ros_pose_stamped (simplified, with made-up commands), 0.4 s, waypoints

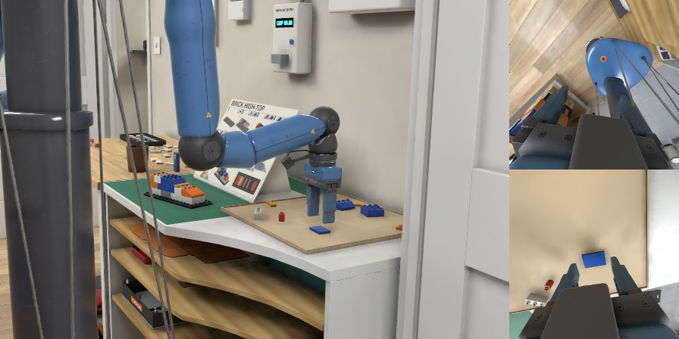R 343 -423 50, 0 0 -100, -69 -72 0, 61. L 134 225 100, -9 -1 -100, 0 -100 1, 94. Base. Camera -1097 -796 451, 92 35 -19, 36 -93 1
right_pose: {position: {x: 0.3431, y: -0.4229, z: 0.0504}, orientation: {x: 0.927, y: -0.374, z: -0.001, w: 0.000}}
right_gripper: {position: 0.0609}
left_pose: {position: {x: 0.1344, y: 0.2249, z: 0.0998}, orientation: {x: 0.999, y: 0.000, z: -0.043, w: 0.007}}
left_gripper: {position: 0.0940}
base: {forward: 0.0000, left: 0.0000, turn_left: 0.000}

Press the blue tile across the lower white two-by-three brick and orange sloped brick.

right_pose: {position: {x: 0.3420, y: -0.4218, z: 0.0228}, orientation: {x: 0.927, y: -0.374, z: -0.002, w: 0.001}}
right_gripper: {position: 0.0597}
left_pose: {position: {x: 0.1344, y: 0.2251, z: 0.0997}, orientation: {x: 0.999, y: 0.000, z: -0.043, w: 0.007}}
